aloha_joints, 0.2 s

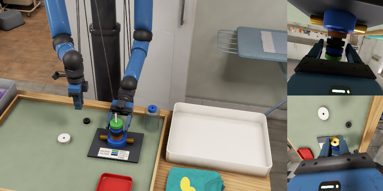R joints -20 21 94 0 -113 -66, 526 -56 188, 3 1 -100, -100 7 -3, 27. L joints -12 -6 86 3 -10 -3, 582 107 105, 92 -20 -34, 22 98 0, 72. Torso joints 832. Base. Camera 1611 207 1134, -77 1 -64, 0 100 1
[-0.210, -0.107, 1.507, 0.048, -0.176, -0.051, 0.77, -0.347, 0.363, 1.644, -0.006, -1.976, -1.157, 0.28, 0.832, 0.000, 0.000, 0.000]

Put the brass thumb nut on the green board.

[-0.210, -0.109, 1.509, 0.043, -0.176, -0.046, 0.77, -0.322, 0.324, 1.580, -0.004, -1.900, -0.736, 0.00, 0.832, 0.000, 0.000, 0.000]
